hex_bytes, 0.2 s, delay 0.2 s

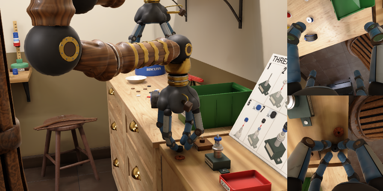R 90 415 1025, 0 100 0, -80 0 60, 32, tips 0 -28 178, 24 0 177, 0 24 177, -24 0 177. L 30 186 1362, 0 100 0, 60 0 -80, 195, tips 0 110 179, 110 0 179, 0 -110 179, -110 0 179. Camera 444, -1 25 97, 100 4 0

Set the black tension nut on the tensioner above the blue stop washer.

80080281B800800800D078007EA81383B8008168008378157C6801814800800800800800800000800800800800800800800800800800800800
